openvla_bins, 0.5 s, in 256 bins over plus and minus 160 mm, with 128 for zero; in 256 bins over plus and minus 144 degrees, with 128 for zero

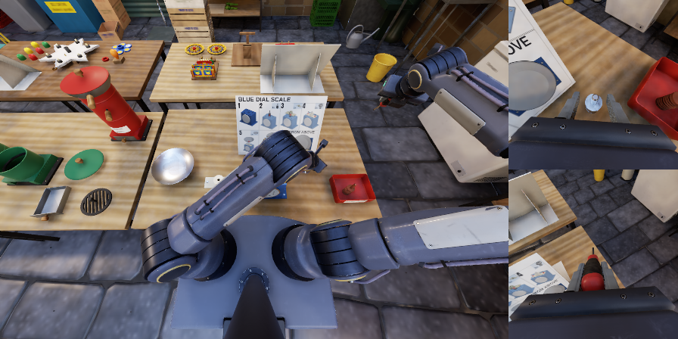R 463 -239 581, 31 -10 95, 88 40 -24, 29. L 312 -42 829, 54 -3 84, 62 69 -37, 50. Base. Head 0 62. Camera 788, 0 -47 -88

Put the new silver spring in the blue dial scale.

128 128 128 128 128 128 0 128 128 129 128 128 128 24 128 128 128 128 128
